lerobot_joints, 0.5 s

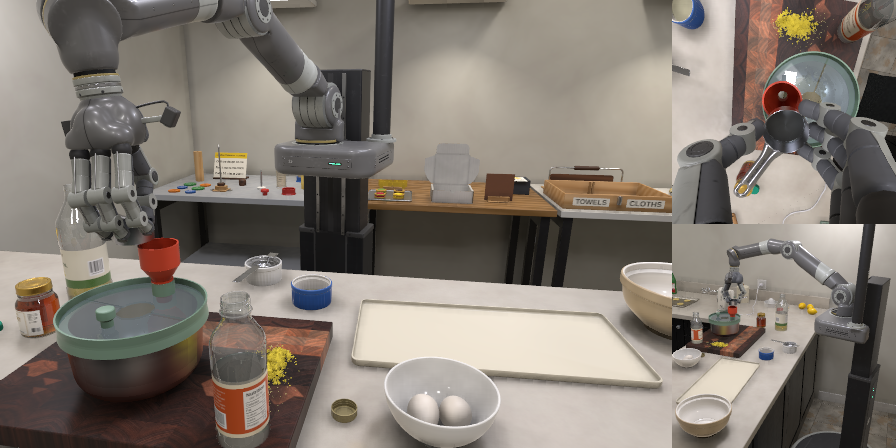R joints 5 54 4 52 -23 93 -47, 772 -3 262, -4 13 -99, 96 28 -1, 52, tips 0 -36 176, 30 26 177, 0 39 178, -30 29 177. Torso joints 931. Base. Camera 1283 506 445, -90 -33 -28, -35 94 0
{"j1.pos": 4.7, "j2.pos": 53.9, "j3.pos": 3.7, "j4.pos": 51.5, "j5.pos": -23.2, "j6.pos": 92.6, "j7.pos": -47.3, "grip.pos": 34, "thumb_x.pos": 0.0, "thumb_y.pos": -35.7, "thumb_z.pos": 175.6, "index_x.pos": 30.3, "index_y.pos": 25.8, "index_z.pos": 176.7, "middle_x.pos": 0.0, "middle_y.pos": 39.4, "middle_z.pos": 178.5, "ring_x.pos": -30.3, "ring_y.pos": 28.8, "ring_z.pos": 176.8, "t1.pos": 930.5, "forward.pos": 0.0, "left.pos": 0.0, "turn_left.pos": 0.0}

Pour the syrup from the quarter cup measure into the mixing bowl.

{"j1.pos": 4.7, "j2.pos": 53.9, "j3.pos": 3.6, "j4.pos": 51.5, "j5.pos": -23.2, "j6.pos": 92.6, "j7.pos": -47.3, "grip.pos": 24, "thumb_x.pos": 0.0, "thumb_y.pos": -23.3, "thumb_z.pos": 173.0, "index_x.pos": 30.3, "index_y.pos": 25.8, "index_z.pos": 175.9, "middle_x.pos": 0.0, "middle_y.pos": 20.8, "middle_z.pos": 174.5, "ring_x.pos": -30.3, "ring_y.pos": 25.6, "ring_z.pos": 176.0, "t1.pos": 930.5, "forward.pos": 0.0, "left.pos": 0.0, "turn_left.pos": 0.0}
